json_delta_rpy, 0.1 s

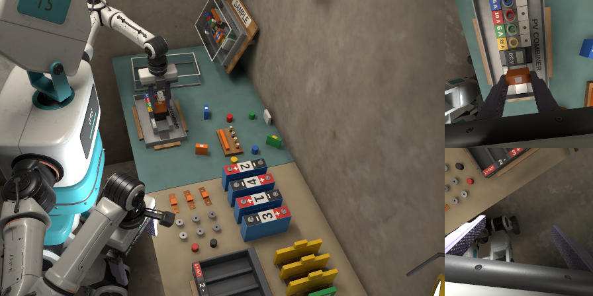R 290 -330 267, 0 0 -100, -42 -91 0, 128. L 297 352 121, 0 1 -100, 96 27 0, 43. Base. Camera 421 -806 1187, 7 66 -75, 100 -4 6

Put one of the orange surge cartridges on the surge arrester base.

{"left": {"position": {"x": 0.4, "y": -1.8, "z": -8.5}, "grip": 0.27}}
